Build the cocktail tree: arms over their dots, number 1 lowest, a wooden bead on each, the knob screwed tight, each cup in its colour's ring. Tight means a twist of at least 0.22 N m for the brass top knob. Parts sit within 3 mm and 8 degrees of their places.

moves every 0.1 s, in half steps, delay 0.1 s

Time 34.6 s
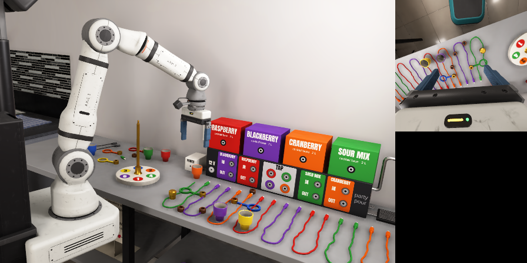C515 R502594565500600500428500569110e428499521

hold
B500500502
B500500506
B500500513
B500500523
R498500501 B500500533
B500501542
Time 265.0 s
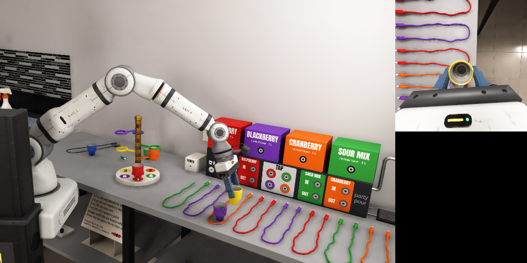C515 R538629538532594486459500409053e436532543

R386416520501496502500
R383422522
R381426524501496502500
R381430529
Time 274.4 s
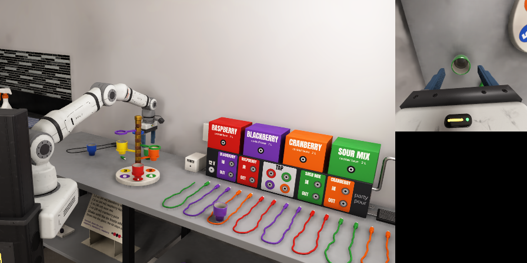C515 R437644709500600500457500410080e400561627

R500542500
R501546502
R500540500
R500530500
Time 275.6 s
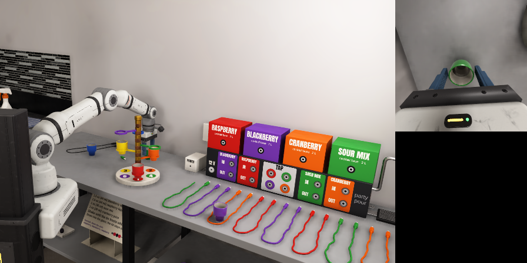C515 R437656709501600500458500409066e401567629

hold
hold
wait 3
R499490498500500500490
R502480495
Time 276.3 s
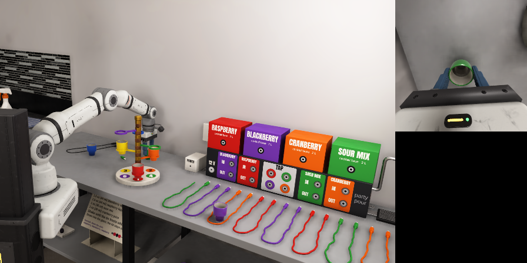C515 R437656709500600500458500409052e401567629

R508462480
R517450464
R530430441500502500500
R539418423
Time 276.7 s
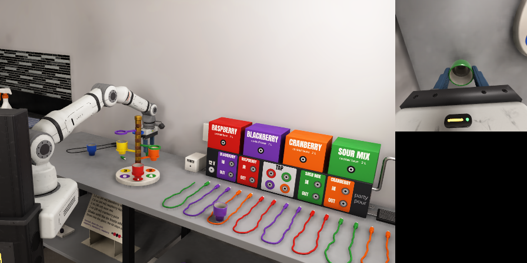C515 R439650706500600500458500409052e401560626

R543408411
R544406407
R545408404
R545408404498502501500
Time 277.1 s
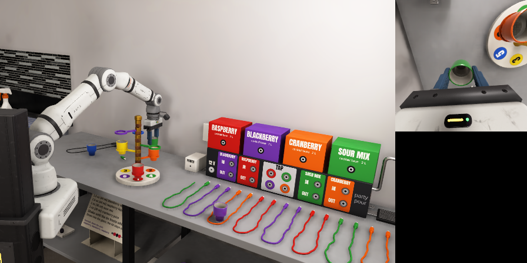C515 R447632689500600501457501410052e403541613

R540408402
R533410400
R520414400
R508424400500498500500
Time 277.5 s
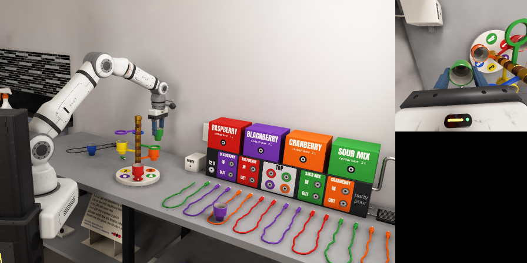C515 R456614669500600500456500410052e403526598

R497446399
R491470401
R495494419498498501500
R501508441
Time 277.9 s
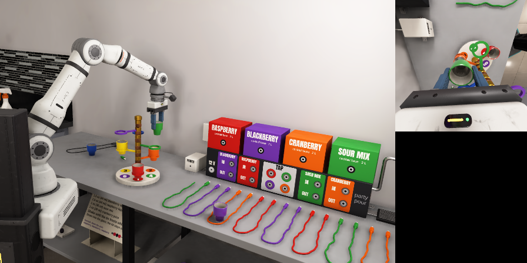C515 R456603649500600501457501410052e397513583

R502512463
R502510476
R502504487
R502502493
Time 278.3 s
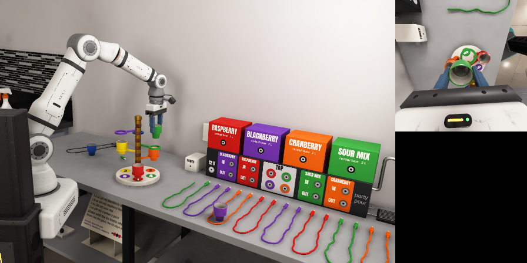C515 R456604640500600500458500409052e396510578

hold
R500500500
hold
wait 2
R499508492
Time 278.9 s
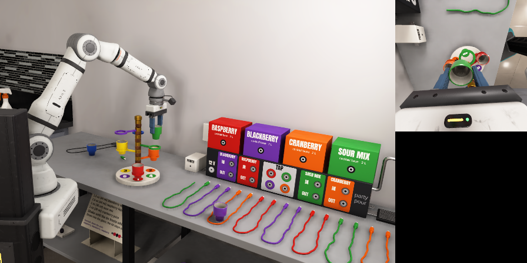C515 R456605639500600500458500409052e396510578

R499516484
R498526475
R495530474
R497532480
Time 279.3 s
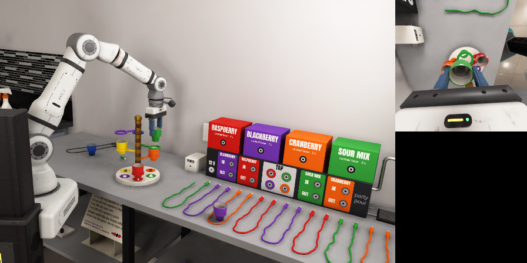C515 R456608637500600500458500409052e396510577

R499530490
R499530496
R500530500
R500526500
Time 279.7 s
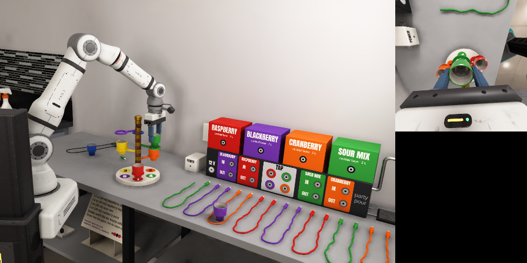C515 R456614634500600500458500409052e397510577

R500522500
R500516500
R500510500
hold
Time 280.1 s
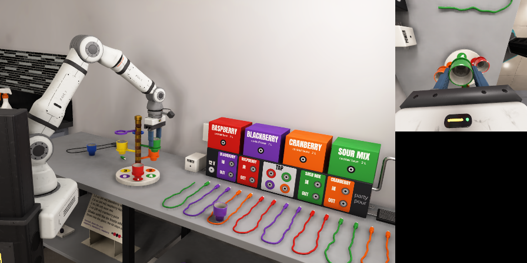C515 R456619634500600500458500409052e399512578

hold
R500500500500500500516
hold
hold
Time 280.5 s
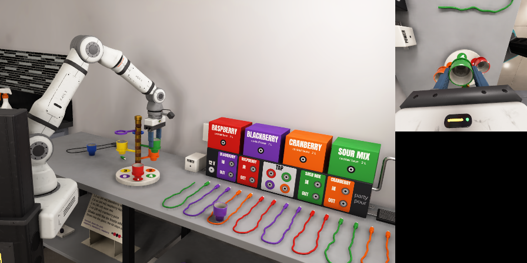C515 R456619634500600500458500409052e399512579

hold
hold
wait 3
R500486500
R500470500
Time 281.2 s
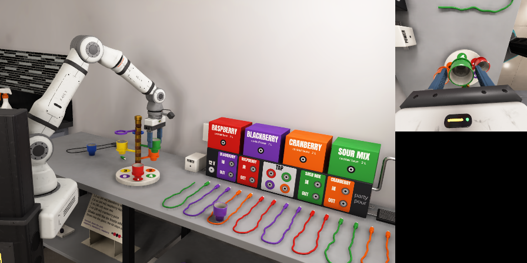C515 R456620634500600500458500409068e399512579

R498440501499500498500
R492418501499498498512
R477394508497494492500
R458382514495490487500
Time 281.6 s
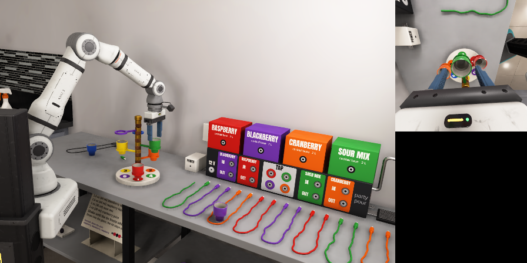C515 R455609634501600500458500409068e395509576

R435386525491486480500
R418402533490484476500
R406428545489484474500
R401454556492484477500
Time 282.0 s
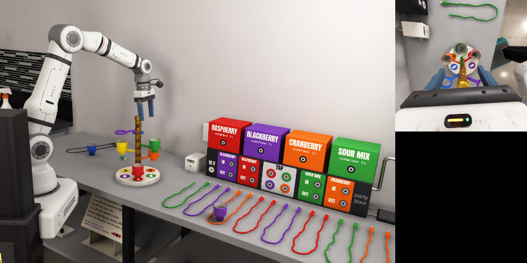C515 R444587639514599496467500406080e381503570

R395488568494488483500
R396514578496494489500
R396536585498500494500
R400548585
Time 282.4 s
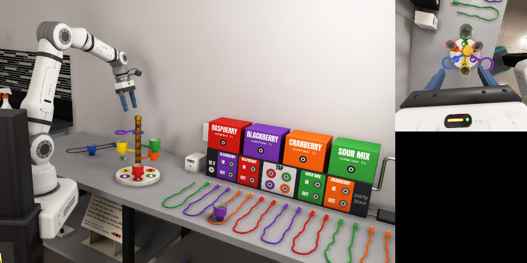C515 R423582651527596493474500403080e373502572

R402558585501504502500
R407564585501506504500
R409570586502508506500
R414574587502508506500
